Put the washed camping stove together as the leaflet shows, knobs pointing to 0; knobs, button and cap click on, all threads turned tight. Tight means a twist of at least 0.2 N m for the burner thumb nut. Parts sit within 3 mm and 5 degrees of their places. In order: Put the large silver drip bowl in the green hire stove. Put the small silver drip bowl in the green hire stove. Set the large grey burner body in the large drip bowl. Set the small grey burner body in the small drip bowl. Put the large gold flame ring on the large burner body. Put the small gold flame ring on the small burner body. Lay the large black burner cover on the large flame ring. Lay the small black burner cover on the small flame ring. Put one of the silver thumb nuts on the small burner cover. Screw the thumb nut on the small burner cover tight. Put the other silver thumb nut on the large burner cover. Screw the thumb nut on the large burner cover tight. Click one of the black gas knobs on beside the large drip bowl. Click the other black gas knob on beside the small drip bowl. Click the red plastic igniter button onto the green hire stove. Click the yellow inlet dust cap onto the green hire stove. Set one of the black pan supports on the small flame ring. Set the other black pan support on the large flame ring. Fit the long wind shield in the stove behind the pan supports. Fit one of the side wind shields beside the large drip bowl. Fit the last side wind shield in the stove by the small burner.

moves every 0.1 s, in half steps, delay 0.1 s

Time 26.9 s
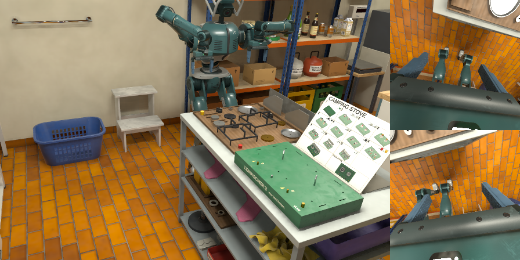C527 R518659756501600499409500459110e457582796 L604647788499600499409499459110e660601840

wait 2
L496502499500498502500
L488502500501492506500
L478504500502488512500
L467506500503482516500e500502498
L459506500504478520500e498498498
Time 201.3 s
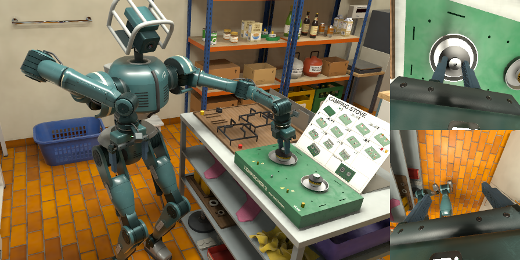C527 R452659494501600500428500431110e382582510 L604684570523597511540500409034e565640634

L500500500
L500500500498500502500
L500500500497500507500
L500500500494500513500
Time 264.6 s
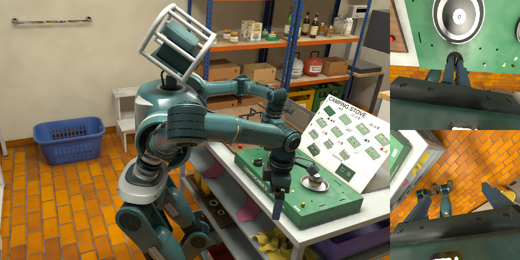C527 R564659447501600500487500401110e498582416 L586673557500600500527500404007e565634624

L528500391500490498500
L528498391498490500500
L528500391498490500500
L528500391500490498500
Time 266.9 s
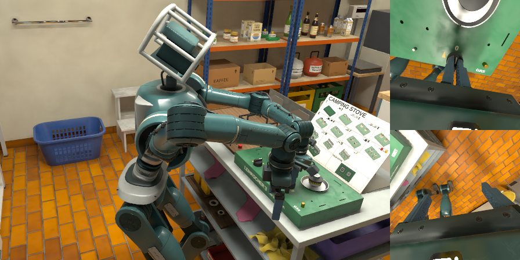C527 R564659447501600500487500401110e498582416 L596684511500600500541500409007e573636582

L493508497
hold
L500506500
L500510500
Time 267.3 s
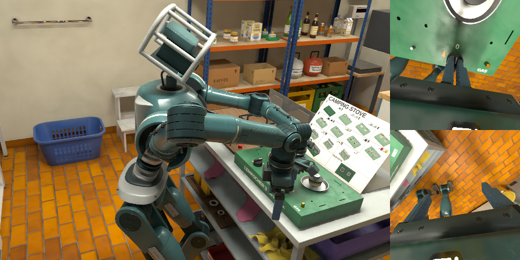C527 R564659447501600500487500401110e498582416 L595685511500600500541500409007e573637582

L500516500
L500516500500498500500
hold
hold
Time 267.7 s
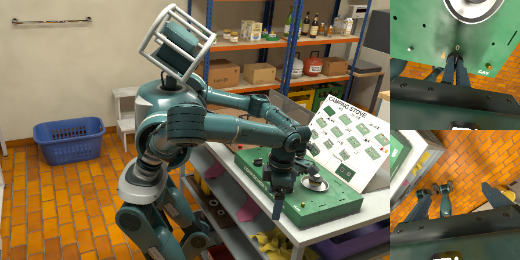C527 R564659447501600500487500401110e498582416 L595688511500600500541500409007e572639582

L500500500
hold
L500502500
L500508500
L500516500
L500520500
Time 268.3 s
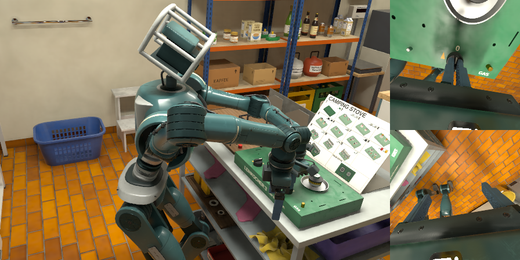C527 R564659447501600500487500401110e498582416 L595689511500600500542500409007e572639582

L500522500
L500526500
hold
L500516500
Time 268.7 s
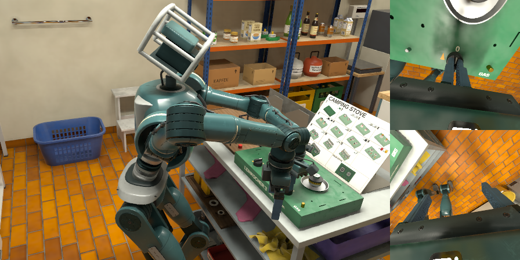C527 R563659448501600500487500401110e498582416 L595690511501600500542500409007e572640582

L500506500
L500500500
L500494500
L500492500
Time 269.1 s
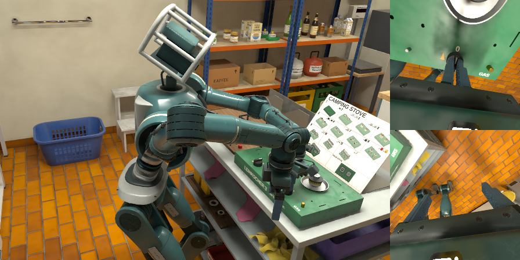C527 R564659447501600500487501401110e498582416 L595690511500600501542500409007e572640582

hold
hold
L500492500500500502522
hold
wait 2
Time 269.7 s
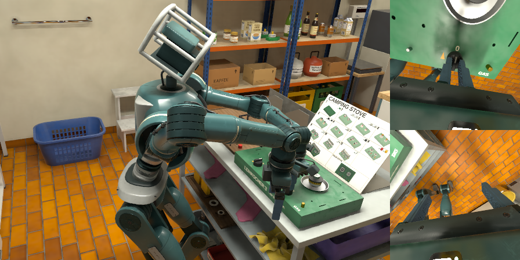C527 R564659447501600500487500401110e498582416 L595688511500600501542501409024e572639582

hold
hold
L500488502
L501464504
